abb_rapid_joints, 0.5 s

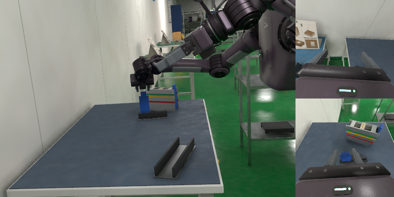R joints 40 42 -28 74 -16 -98 -80, 605 -526 162, 8 -77 -63, -99 -11 0, 44. L joints -35 72 76 142 -71 -5 -61, 452 318 401, 85 -18 -49, -18 -98 6, 110. Torso joints 733. Base. Camera 430 1146 502, 9 -97 -23, -99 -7 -8
T_ROB_R: MoveAbsJ [39.8,41.6,-27.5,73.8,-15.9,-97.9,-79.6], vmax, fine, tool0;
T_ROB_R: g_MoveTo 44.0;
T_ROB_L: MoveAbsJ [-35.2,71.8,76.2,141.6,-70.9,-4.7,-61.3], vmax, fine, tool0;
T_ROB_L: g_MoveTo 110.0;
Set_torso [732.7];
Set_base [0.0,0.0,0.0];

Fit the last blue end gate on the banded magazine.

T_ROB_R: MoveAbsJ [39.5,41.7,-29.1,71.9,-15.4,-95.7,-78.3], vmax, fine, tool0;
T_ROB_R: g_MoveTo 21.0;
Set_base [-0.2,0.0,0.0];
